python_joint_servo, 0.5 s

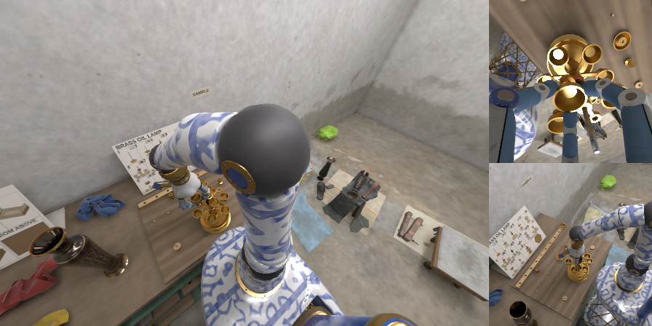R joints -1 0 16 130 -10 50 85, 367 58 272, 5 -12 -99, 47 -88 13, 34, tips 0 -25 146, 21 12 146, -22 12 146. Torso joints 584. Base. Camera 3 104 826, 53 -40 -75, -60 -80 0
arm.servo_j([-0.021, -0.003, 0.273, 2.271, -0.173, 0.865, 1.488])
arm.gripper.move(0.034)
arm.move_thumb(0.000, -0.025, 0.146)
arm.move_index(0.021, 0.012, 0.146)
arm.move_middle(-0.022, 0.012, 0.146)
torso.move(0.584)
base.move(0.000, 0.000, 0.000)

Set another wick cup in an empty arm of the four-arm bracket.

arm.servo_j([-0.022, 0.025, 0.272, 2.296, -0.189, 0.814, 1.506])
arm.gripper.move(0.019)
arm.move_thumb(0.000, -0.017, 0.143)
arm.move_index(0.012, 0.006, 0.142)
arm.move_middle(-0.012, 0.006, 0.142)
